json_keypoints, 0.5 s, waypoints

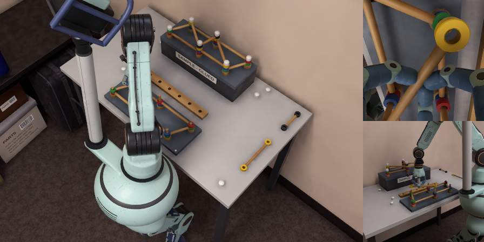R 241 327 110, 0 0 -100, 82 -57 0, 5, tips 0 -15 131, 6 6 130, -6 6 130. Base. Camera -475 -614 1576, 40 38 -83, 68 -74 -1
{"arm": {"points": [240.7, 326.3, 229.6, 230.2, 334.0, 109.7, 251.0, 319.4, 109.6], "thumb": [0.0, -15.5, 131.3], "index": [5.7, 5.8, 130.0], "middle": [-6.0, 6.1, 129.7]}, "base": [0.0, 0.0, 0.000]}

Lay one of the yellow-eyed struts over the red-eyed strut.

{"arm": {"points": [242.3, 325.7, 215.2, 231.7, 333.8, 95.4, 250.3, 320.3, 95.0], "thumb": [0.0, 1.6, 119.2], "index": [-12.6, -7.3, 110.4], "middle": [11.5, -7.0, 111.2]}}
